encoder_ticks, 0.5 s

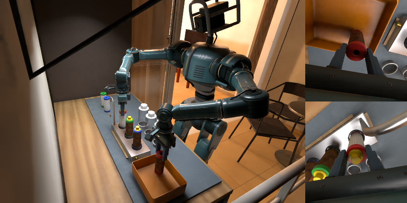R joints 85 26 -97 85 -93 80 -102, 504 -103 154, 0 1 -100, -33 -94 -1, 40. L joints 89 51 -107 98 -93 72 -131, 467 263 125, -1 0 -100, 3 -100 0, 41. Torso joints 482. Base. Camera 824 744 671, -47 -77 -44, -87 49 7
3019,2347,945,3012,991,2963,890,40,3057,2630,828,3159,988,2870,554,41,482,0,0,2048

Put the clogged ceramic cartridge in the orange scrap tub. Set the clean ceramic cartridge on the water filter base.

3018,2348,945,3013,990,2961,890,58,3053,2628,827,3157,984,2866,555,58,482,0,0,2048
